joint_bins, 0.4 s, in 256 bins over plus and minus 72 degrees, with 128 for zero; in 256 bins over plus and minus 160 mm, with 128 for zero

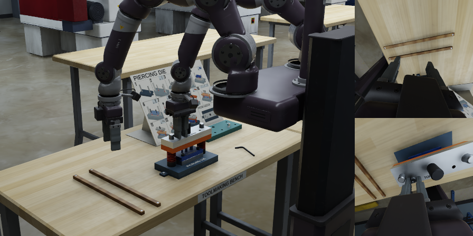R joints -43 44 32 83 0 21 51, 358 86 142, 0 0 -100, -14 -99 0, 16. L joints 27 22 53 80 0 24 40, 389 359 184, 1 0 -100, 93 -37 1, 70. Torso joints 922. Base. Camera -702 1198 736, 66 -68 -33, -72 -69 0

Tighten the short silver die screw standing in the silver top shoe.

129 128 128 128 128 128 36 45 128 128 128 128 128 128 128 190 128 128 128 128
